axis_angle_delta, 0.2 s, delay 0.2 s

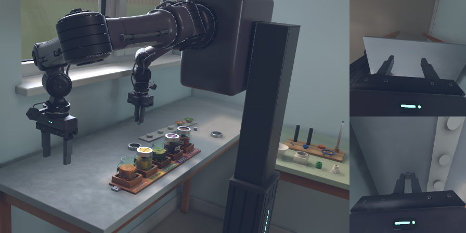R 538 -314 874, 0 0 -100, -100 1 0, 15. L 354 367 967, 0 0 -100, 100 0 0, 68. Base. Camera -394 1101 1421, 45 -84 -29, -87 -49 9

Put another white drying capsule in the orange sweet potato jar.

right position: -5.4 9.2 2.2; rotation: 0.40 0.83 0.38 0.1; gripper: 1.1
left position: 0.0 0.0 0.0; rotation: -0.97 -0.20 0.11 0.1
base: 0.0 0.0 0.0
